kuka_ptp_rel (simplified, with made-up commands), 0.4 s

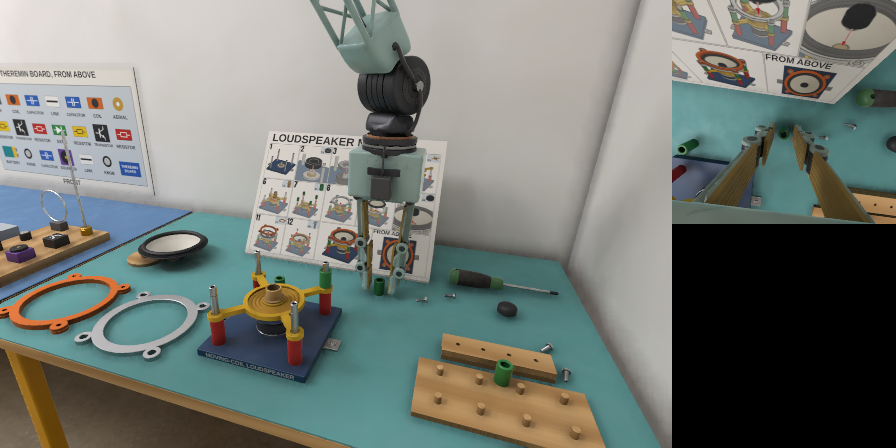R joints 35 44 96 0 40 -35, 703 -468 36, 0 0 -100, 0 -100 0, 36. Torso joints 19. Camera 96 -565 375, 89 27 -36, 30 -95 2

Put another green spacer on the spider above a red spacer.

PTP_REL {A1 0.01, A2 0.39, A3 -0.27, A4 0.00, A5 0.12, A6 0.49}
GRIP(9.2)
